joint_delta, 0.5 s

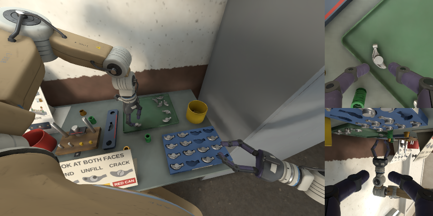R joints 77 58 -118 113 11 27 -31, 340 -92 948, 8 98 -17, -100 9 0, 28, tips 0 -23 146, 0 22 147. L joints 112 42 -124 113 -66 6 -21, 361 303 876, 0 0 -100, 100 1 0, 27, tips 0 22 146, 0 -22 147. Torso joints 479. Base. Head 25 47. Camera 95 33 1348, 62 29 -73, 42 -91 0

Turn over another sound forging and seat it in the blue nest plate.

R500500500500500500500499t500500500i500500500 L456496501476514471575500t500500500i500500500 B500500500 E499500
